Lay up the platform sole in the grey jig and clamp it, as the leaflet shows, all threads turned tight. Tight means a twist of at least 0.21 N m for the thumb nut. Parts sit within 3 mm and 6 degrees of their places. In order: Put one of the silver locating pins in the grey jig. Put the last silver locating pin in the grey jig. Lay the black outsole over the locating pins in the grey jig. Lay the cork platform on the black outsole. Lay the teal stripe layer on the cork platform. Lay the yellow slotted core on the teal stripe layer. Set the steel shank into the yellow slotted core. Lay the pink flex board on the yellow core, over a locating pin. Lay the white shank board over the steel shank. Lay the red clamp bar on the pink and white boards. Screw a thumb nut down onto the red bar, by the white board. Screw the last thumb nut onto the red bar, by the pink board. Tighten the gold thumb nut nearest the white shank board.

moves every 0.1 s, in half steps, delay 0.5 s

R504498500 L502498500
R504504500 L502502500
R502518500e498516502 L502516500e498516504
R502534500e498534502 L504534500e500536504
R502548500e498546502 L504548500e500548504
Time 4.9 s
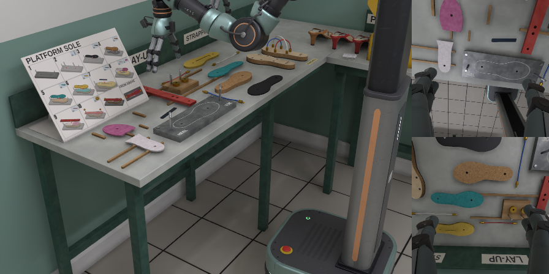C528 R515632750500600500449500414126t500425646i512574647m488574647e585595717 L469637639500600500551500586126t500575645i512426647m488426647e535605603

R502552500e500546502 L502552500e502548504
R504552500e500546502 L502550500e500546502
R504544500e500542502 L502544500e500544504
R504534500e496540502 L504534500e496542504
R502520498e494530504 L504520500e494532504
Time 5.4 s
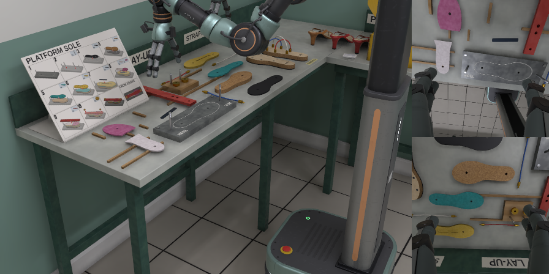C528 R516637750500600500449500414126t500425646i512574647m488574647e585598717 L469642639500600500551500586126t500575645i512426647m488426647e535608603

hold
R502498500
hold
hold
hold
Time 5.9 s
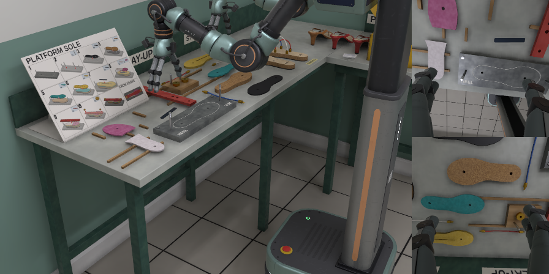C528 R516649750500600500449500414126t500425646i512574647m488574647e585610717 L469654640500600500551500586126t500575645i512426647m488426647e535620603

hold
hold
hold
hold
hold
hold
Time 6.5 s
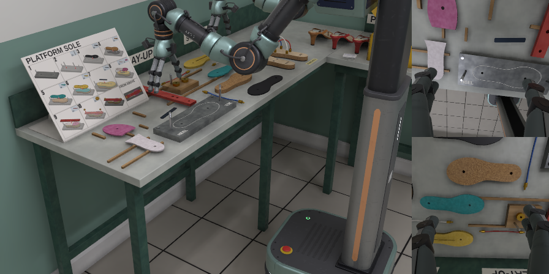C528 R515649750500600500449500414126t500425646i512574647m488574647e585612717 L469654640500600500551500586126t500575645i512426647m488426647e535622603

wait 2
R504498500t500501500i500499500m500499500
R508498508500506500500t500509500i500491500m500491500
R515498522498514500500t500512500i500488500m500488500
R533498555496532500500t500511500i500489500m500489500
R552498587494552502500t500508499i500490499m500490499
R572498606494568502500t500506500i500489500m500489500
R586500606492574502500t500506500i500489500m500489500
R598500602492578504500t500506500i500488500m500488500
R602498594492578506500t500507500i500489500m500489500
R598498576494570506500t500508500i500489500m500489500
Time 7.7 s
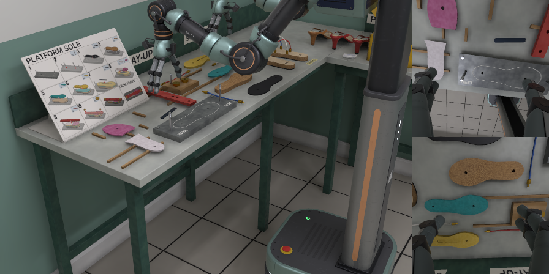C528 R518649755500600499440499420108t500437646i512562647m488562647e586613721 L469654639500600500551500586126t500575645i512426647m488426647e535622603

R593496562496564504500t500508500i500488500m500488500
R563498537496544502500t500509500i500488500m500488500
R538498519498526502500t500509500i500488500m500488500
Rt500509500i500488500m500488500
R504498500t500511500i500487500m500487500
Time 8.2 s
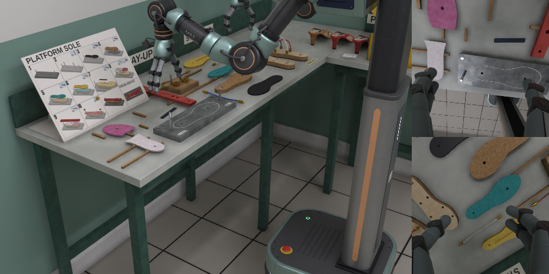C528 R539649781495600493404493472082t500446646i512545647m488545647e605616743 L469654640500600500551500586126t500575645i512426647m488426647e535622603

Rt500512500i500488500m500488500
Rt500512500i500494500m500494500
Rt500513500i500496500m500496500
Rt500513500
R502498498t500508497i500492497m500492497
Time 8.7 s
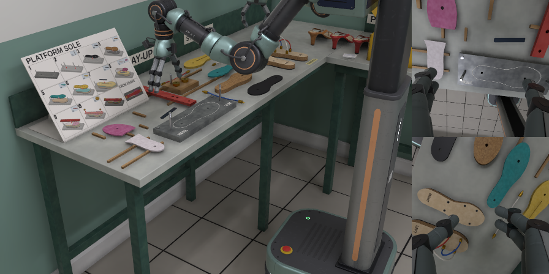C528 R553649791490599493401490507052t500459646i512528647m488528647e621617752 L469654640500600500551500586126t500575645i512426647m488426647e535622603

Rt500503500i500499500m500499500
R504496498t500502500
R504496498t500501501
hold
hold
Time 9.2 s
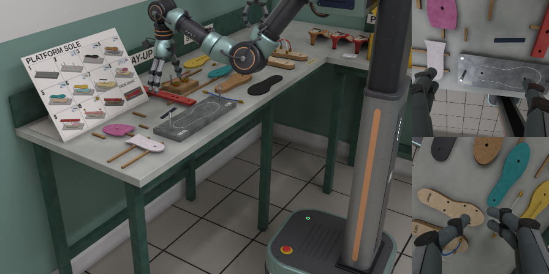C528 R553649791490599493401490507023t500478646i512518647m488518647e621617752 L469654640500600500551500586126t500575645i512426647m488426647e535622603

B500500502
B500501510
B499503521
B498504533
B497505543
B497506554
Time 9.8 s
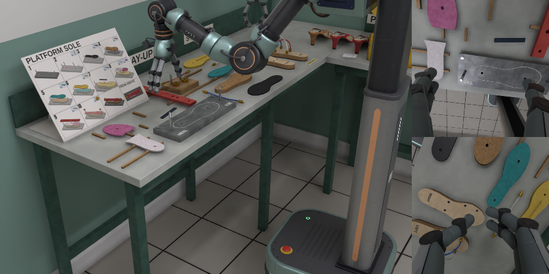C528 R553649791490599493401490507017t500482645i512516647m488516647e621617753 L469654640500600500551500586126t500575645i512426647m488426647e535622603

B497507561
B496508570
B496508575
B496509580
B496509584
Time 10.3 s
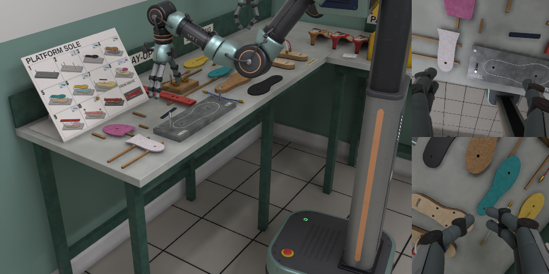C528 R541649783491599492400490498017t500482645i512516647m488516647e612617750 L470654625500600500543500590126t500575645i512426647m488426647e538622594

B495509583
R502498498 B495509582
B495509580
B496509579
B496508571
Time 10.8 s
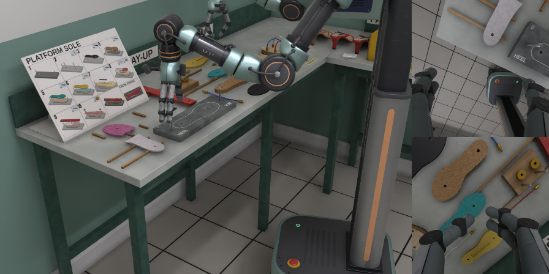C528 R508649753493599490404491473017t500482645i512516647m488516647e586617739 L479654582500600500520500598126t500575645i512426647m488426647e554622569

B497508567
B497507557
B498505548
B498504537
B498503527
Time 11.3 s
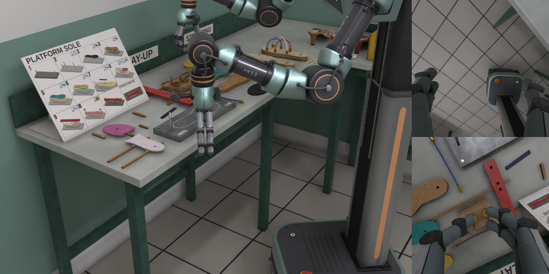C528 R482649710496599489416491447017t500482645i512516647m488516647e560617719 L503654538500600500491500600126t500575645i512426647m488426647e578622547

B499502515
hold
hold
hold
hold
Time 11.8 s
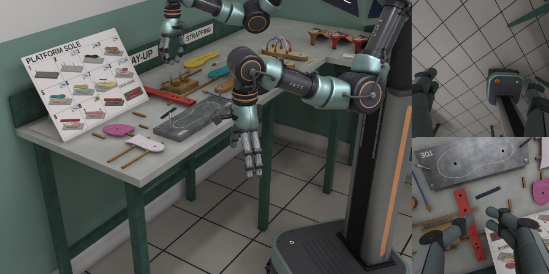C528 R472649677498599489428491431017t500482645i512516647m488516647e546617701 L526654512500600500471500596126t500575645i512426647m488426647e598622536

hold
hold
R502498508
R499498524
R497498558
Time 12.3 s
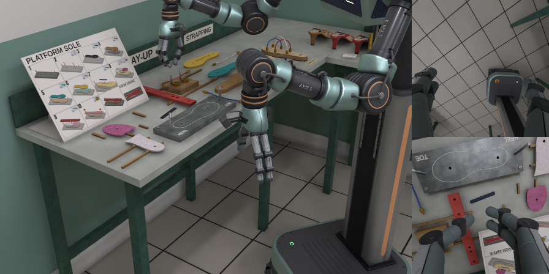C528 R471649672498599488430491430017t500482645i512516647m488516647e545617698 L530654509500600500469500595126t500575645i512426647m488426647e601622535

R494498590
R491502618
R491510630
R489534634
R489560634
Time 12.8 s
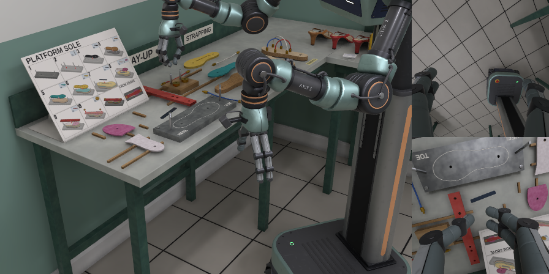C528 R471649674498599488430490430017t500482645i512516647m488516647e545617700 L530654509500600500469500595126t500575645i512426647m488426647e601622535

R491582624
R494584606
R496568574
R499540538
R500516512
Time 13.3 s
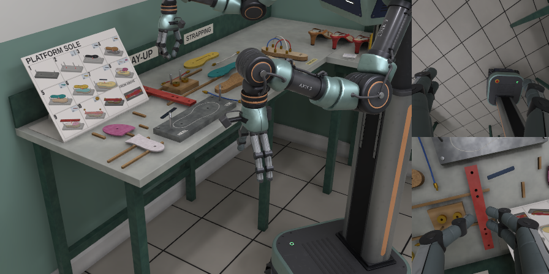C528 R468652703498599488430490430017t500482645i512516647m488516647e546608719 L530654510500600500469500595126t500575645i512426647m488426647e601622535

hold
hold
hold
hold
hold
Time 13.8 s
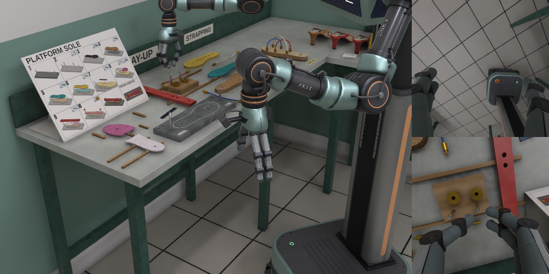C528 R465670726499599487430490430017t500482645i512516647m488516647e545605722 L530654510500600500469500595126t500575645i512426647m488426647e601622535

hold
R502496496
hold
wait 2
R502508502500510500500
R500518504500518500500
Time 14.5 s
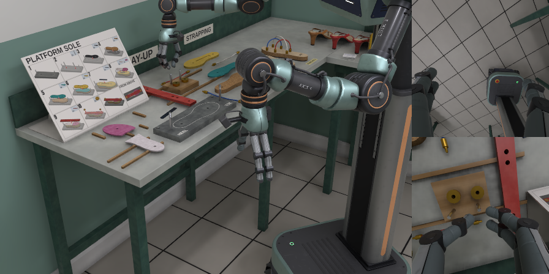C528 R465671726498599488430490430017t500482645i512516647m488516647e545605722 L530654510500600500469500595126t500575645i512426647m488426647e601622535

R500524504500516500500
R502524502500508500500
R502524500500504500500
R502522498
R502520498
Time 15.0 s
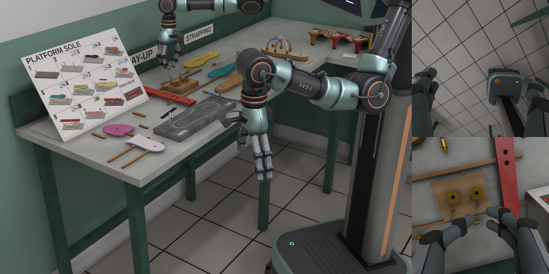C528 R465671726498599488428491431017t500482645i512516647m488516647e545605721 L530654510500600500469500595126t500575645i512426647m488426647e601622535

R504520500
R504520500
R502518498
R502510498
hold
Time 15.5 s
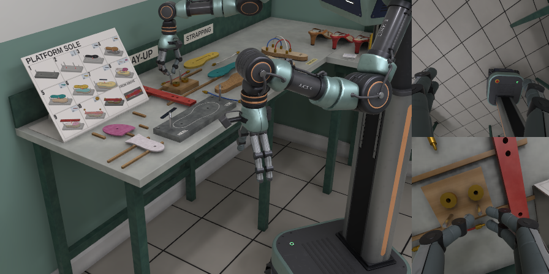C528 R465678727498599488423491437017t500482645i512516647m488516647e543605719 L530654510500600500469500595126t500575645i512426647m488426647e601622535

R504498500
hold
Rt500504500i500495500m500495500
Rt500505500i500494500m500494500
Rt500505500i500494500m500494500
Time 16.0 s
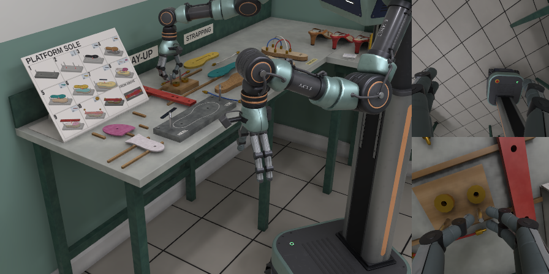C528 R465683727498599488423491437017t500482645i512516647m488516647e542605716 L530654510500600500469500595126t500575645i512426647m488426647e601622535

Rt500505500i500494500m500494500
Rt500505500i500494500m500494500
Rt500505500i500494500m500494500
Rt500501499i500498499m500498499
Rt500504498i500495497m500498498
Rt500505497m500498498
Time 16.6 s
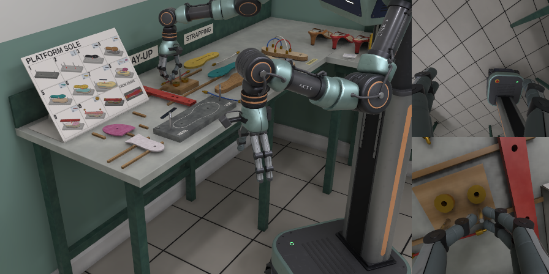C528 R465683727498599488423491437007t500487645i512511647m488511647e542605716 L530654510500600500469500595126t500575645i512426647m488426647e601622535

Rt500506498i500494498m500497499
Ri500494498
hold
Ri500493497
Rt500505497i500492496m500498499
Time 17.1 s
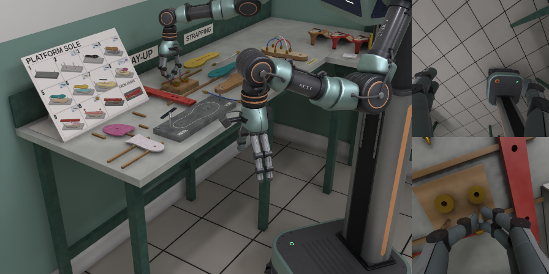C528 R465683727498599488423491437000t500490645i512508647m488505646e542605716 L530654510500600500469500595126t500575645i512426647m488426647e601622535

R502496500t500509496i500489495m500495498
R502494500t500511495i500488495m500494497
R502488500i500488495
R504484500t500511495
R504480500i500487494
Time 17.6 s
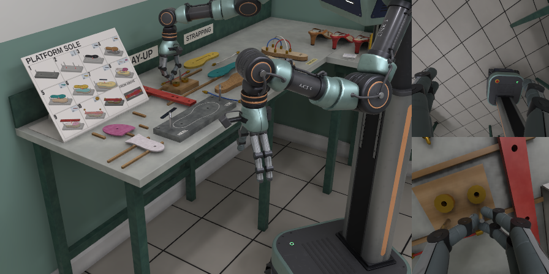C528 R465683727498599488423491437000t500491645i512508647m488503645e542605716 L530654510500600500469500595126t500575645i512426647m488426647e601622535

R504478498
R502472498
R502470496
R504468486500498500500
R509470468500494500500
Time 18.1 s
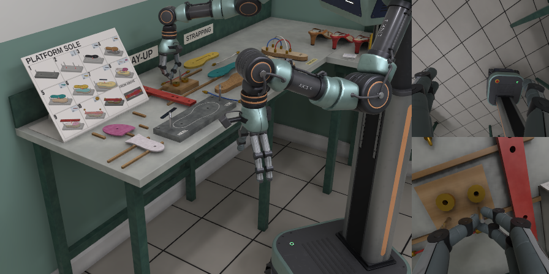C528 R465682727498599488423491437000t500492645i512508647m488500644e542605717 L530654510500600500469500595126t500575645i512426647m488426647e601622535

R512480436500488500500
R516492404500484500500
R519496380500480500500
R521496372500478500500
R521498368498478500500
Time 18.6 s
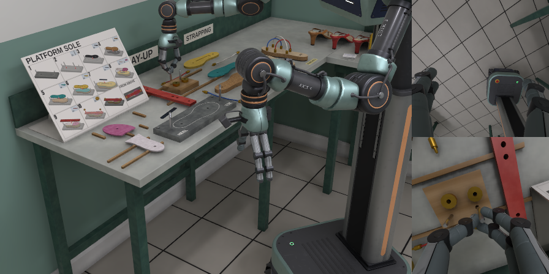C528 R465675725498599488423491437000t500492645i512508647m488500644e544606720 L530654510500600500469500595126t500575645i512426647m488426647e601622535

R521498368498478500500
R521498370500478500500
R521496368500476500500
R521496368498476500500
R519498368498478500500
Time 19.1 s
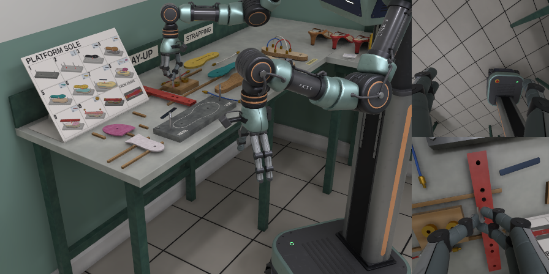C528 R469673699499599489435491425000t500492645i512508647m488500644e549614713 L530654509500600500469500595126t500575645i512426647m488426647e601622535

R519498368500478500500
R521498376500478500500
R519498392500480500500
R516498414500484500500
R509500446
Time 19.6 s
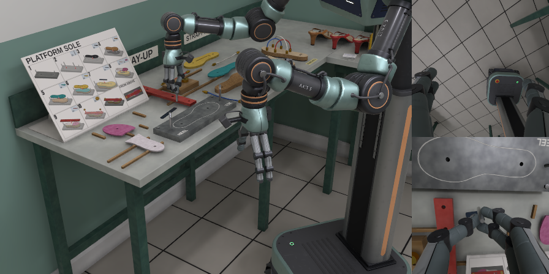C528 R474673665502599488451490413000t500492645i512508647m488500644e551622693 L530654509500600500469500595126t500575645i512426647m488426647e601622535

R505506476500496500500
R502514496
R502520500
R502516502
hold
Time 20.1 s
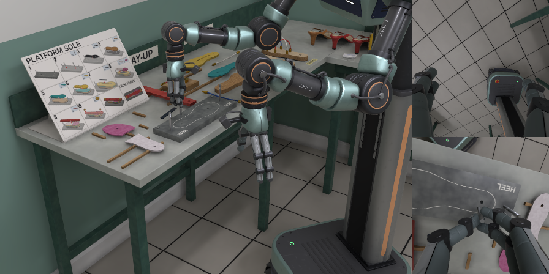C528 R479673637504599489466491406000t500492645i512508647m488500644e552623670 L530654509500600500469500595126t500575645i512426647m488426647e601622535

hold
hold
hold
hold
R502498504
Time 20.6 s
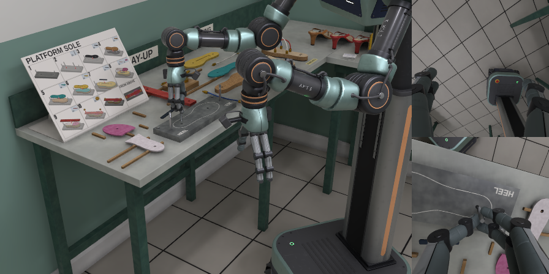C528 R479677636504599489467491406000t500492645i512508647m488500644e552623667 L530654509500600500469500595126t500575645i512426647m488426647e601622535

hold
hold
hold
R502502504498500500500
R504506506496500500500
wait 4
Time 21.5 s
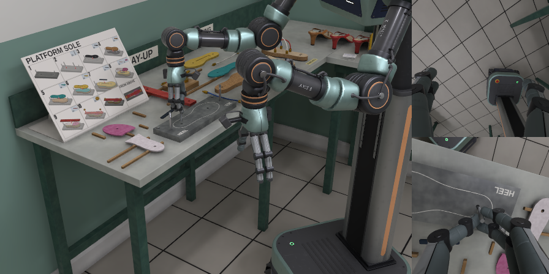C528 R479677636504599489467491406000t500492645i512508647m488500644e552623667 L530654509500600500469500595126t500575645i512426647m488426647e601622535

R500502502
R500508500500502498500t500510496i500486494
R500510500
R502510500500500500500
R502510502
R504510502
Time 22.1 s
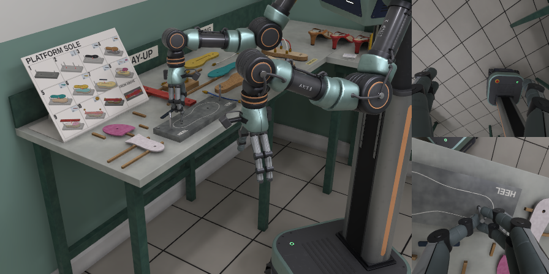C528 R479678637504599487467489406000t500492645i512508647m488500644e553623669 L530654509500600500469500595126t500575645i512426647m488426647e601622535

R502508502
R502508502
R502506500
hold
hold
